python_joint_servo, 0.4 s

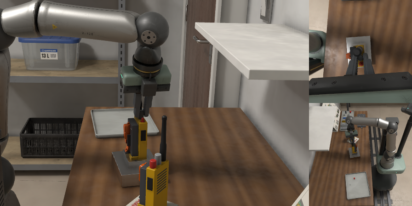R joints 88 0 -14 93 18 94 -113, 29 -380 172, 32 6 -94, 20 -98 0, 13. Torso joints 235. Base. Camera -979 -330 527, 95 -8 -31, -7 -100 3
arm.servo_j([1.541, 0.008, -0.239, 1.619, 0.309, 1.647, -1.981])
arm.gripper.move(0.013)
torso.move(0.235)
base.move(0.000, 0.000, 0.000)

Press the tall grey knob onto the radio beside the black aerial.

arm.servo_j([1.540, 0.008, -0.240, 1.614, 0.306, 1.651, -1.980])
arm.gripper.move(0.000)
